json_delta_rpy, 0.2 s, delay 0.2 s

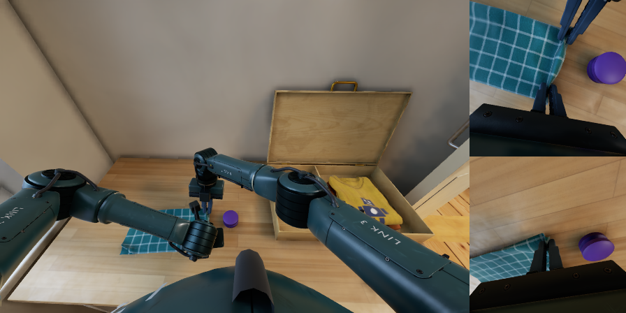R 446 128 759, -23 5 -97, 0 -100 -5, 7. L 341 121 751, 35 15 -92, 20 -98 -8, 8. Base. Head 4 42. Camera 112 6 1323, 74 5 -67, 7 -100 0

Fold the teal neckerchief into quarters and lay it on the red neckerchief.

{"right": {"grip": 0.05}, "left": {"position": {"x": -0.3, "y": 0.4, "z": 0.0}}}
